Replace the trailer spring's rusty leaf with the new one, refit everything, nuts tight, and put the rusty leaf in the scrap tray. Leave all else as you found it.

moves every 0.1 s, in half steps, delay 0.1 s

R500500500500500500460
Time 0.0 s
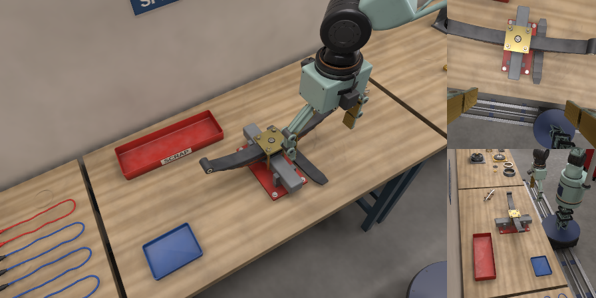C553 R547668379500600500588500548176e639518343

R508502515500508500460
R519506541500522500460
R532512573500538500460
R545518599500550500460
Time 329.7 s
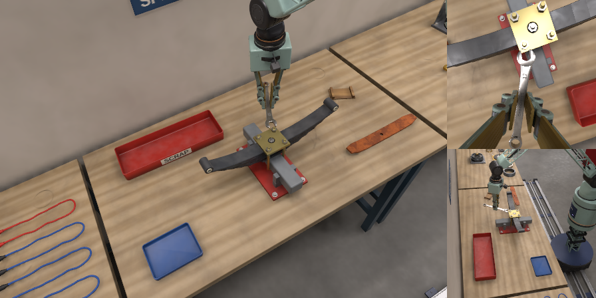C553 R520698450500600500400500499016e574546369

hold
R503498496500502500500
R503498492
R501498492
R497500494
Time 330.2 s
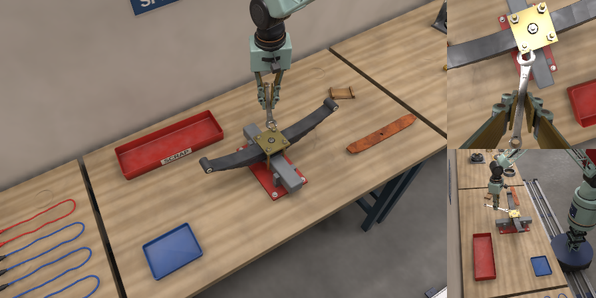C553 R521698449500600500400500500016e574545369

R491500495500494500500
R487500494500488500500
R487500494498486500500
R489500492498488500500
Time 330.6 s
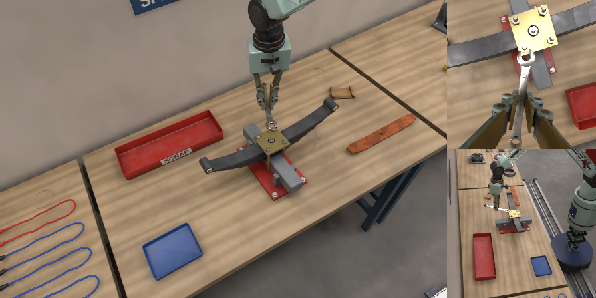C553 R519698448501600501400501493016e573545368

R493500493498490502500
R495498491500492502500
R497498494500496502500
R498498498
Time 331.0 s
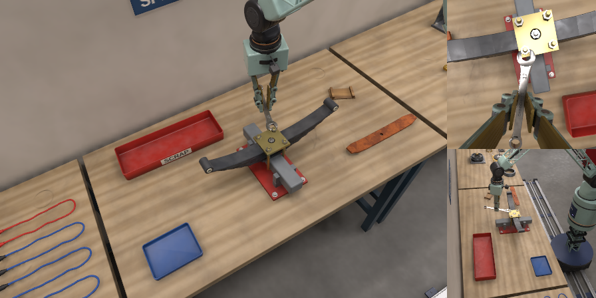C553 R517698446500600500401500485016e572545367

hold
hold
R501500492500496500500
R502500486500494500500
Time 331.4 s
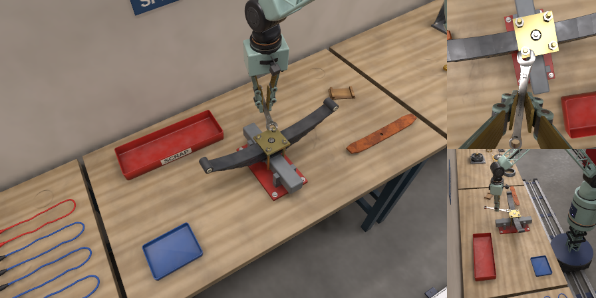C553 R517698446500600500401500484016e572545367

R502498486
R505498493500502500500
R514498500498516500500
R526500504498532500500
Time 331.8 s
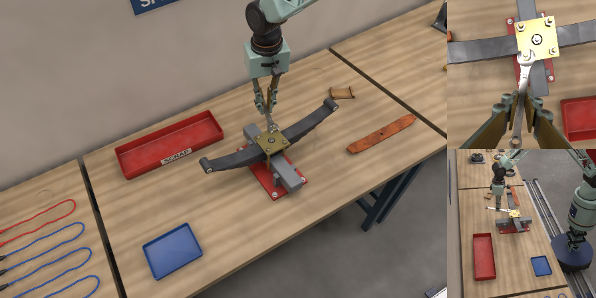C553 R518698444500600500401500484016e573543366

R534498503500544500500
R540498499500548498500
R541498495501550496500
R539500493497550495500
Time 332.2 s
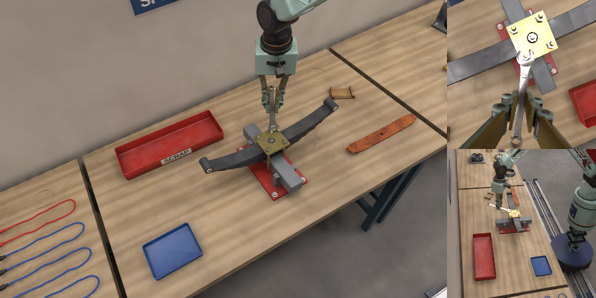C553 R526698444498600501401498516016e578540365

R538500491497546495500
R532498490497540495500
R519498493499524496500
hold
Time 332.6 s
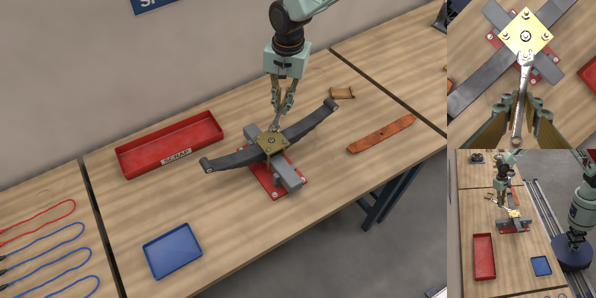C553 R533698442499600501411499546016e581538364

R502500500496502497500
R500498500
hold
R502498498
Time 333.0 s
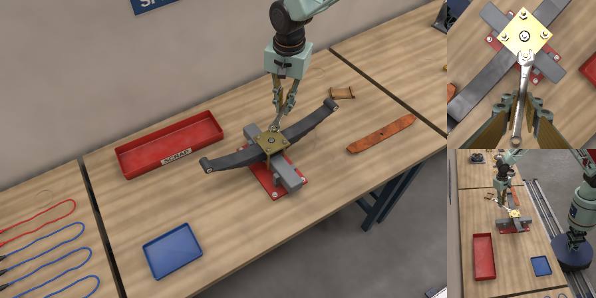C553 R533698442500600500412500547016e581538365

R509498495498512500500
R515498492498520500500
R511498493498516500500
hold
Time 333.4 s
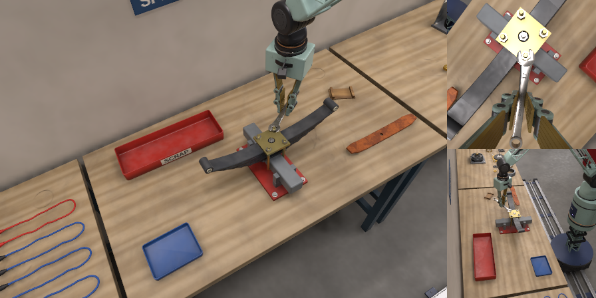C553 R535698441500600501416499555016e582537364

R502498500
hold
R502498498
R509498495500512500500
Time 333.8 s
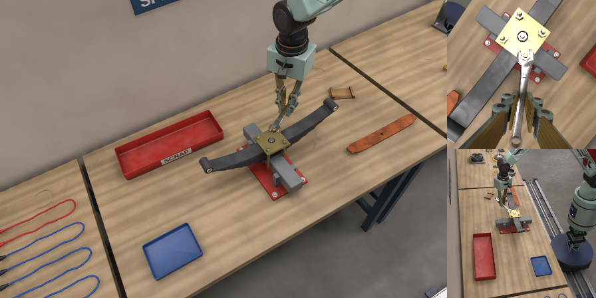C553 R535698441500600500417500555016e582537364

R514498490500520500500
R511498493498516500500
hold
hold
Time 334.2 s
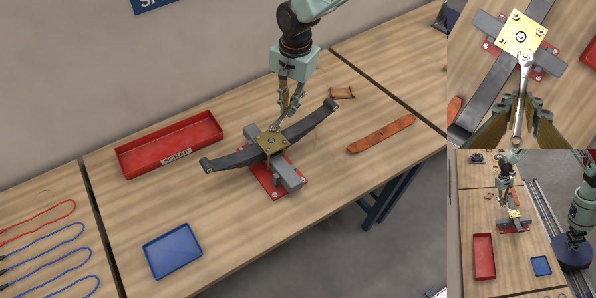C553 R537698440500600500422499563016e583536363

R509498493500512500500
R514498488500522500500
R511498491
R505498497496506497500
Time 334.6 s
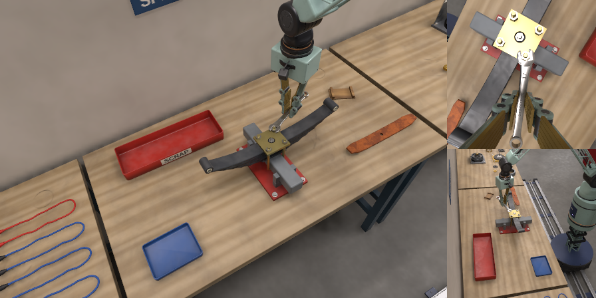C553 R538698438499600501428499569016e584535362

hold
hold
R509498493500512500500
R514498488500522500500
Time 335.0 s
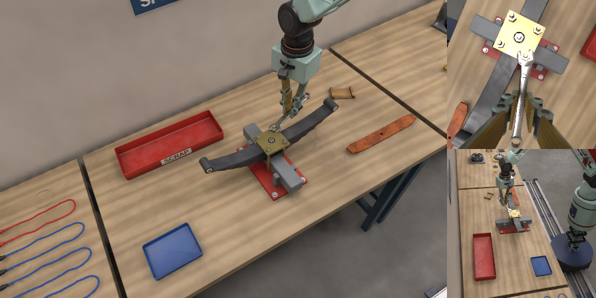C553 R539698438500600500429500570016e584535363

R512498489500518500500
hold
hold
R502500498496496497500
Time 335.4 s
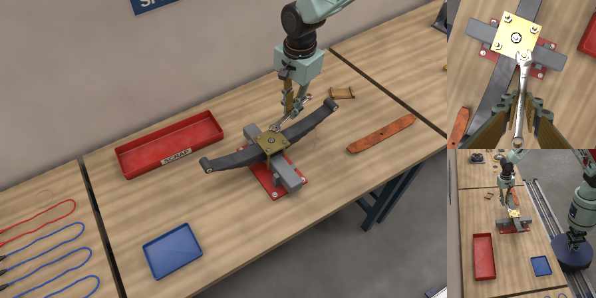C553 R539698438500600501434499575017e585534362

R497500506496486497500
R499500510498488500500
R503498510
R506498513
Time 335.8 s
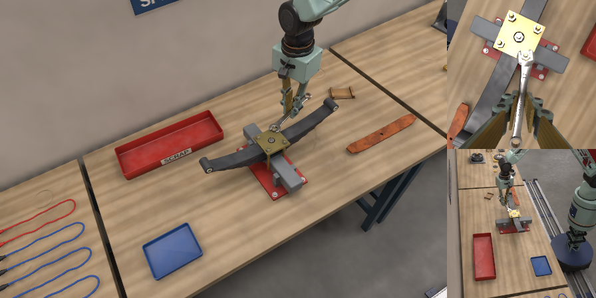C553 R539698439500600499429501570016e585536364

R509496519
R511484522
R510470517
R506454499502506500500
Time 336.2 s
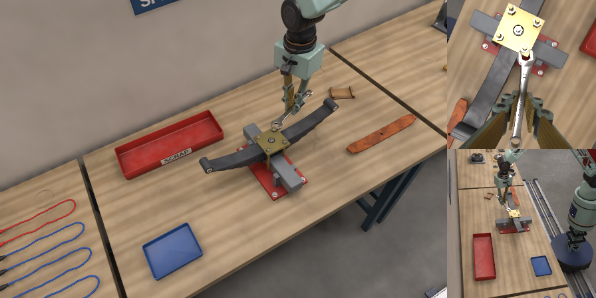C553 R541696443500600499428501570016e587535365

R503448478502516500500
R504444444500536498500
R505450418500556498500
R508470398498568498500
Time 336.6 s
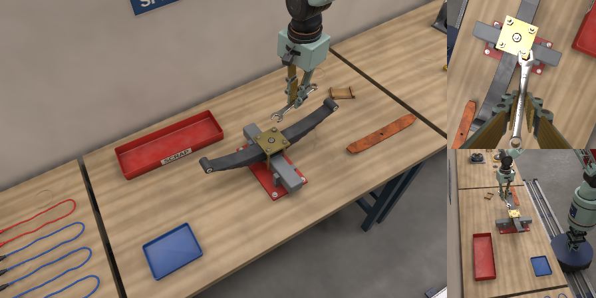C553 R542685435500600501444499583016e590526353

R509492390496572499500
R509512390494570499500
R509520392494570499500
R508528394496570499500
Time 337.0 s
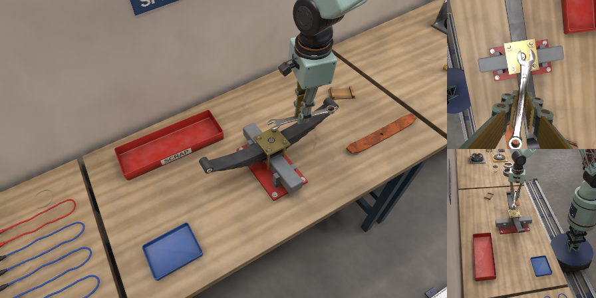C553 R544684412500600502494498600016e592517339

R508532396496568501500
R507540416496554501500
R505550450494534499500
R499546478494516499500
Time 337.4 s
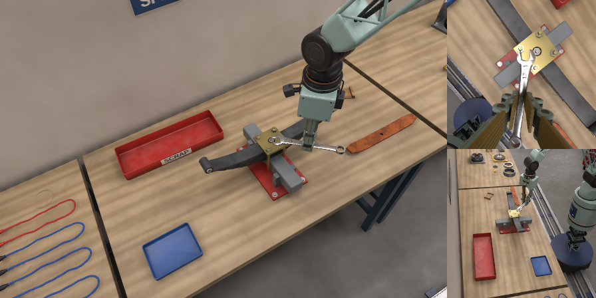C553 R545692393500600503538498593016e590516334

R491530495
R492512499
hold
R500500500
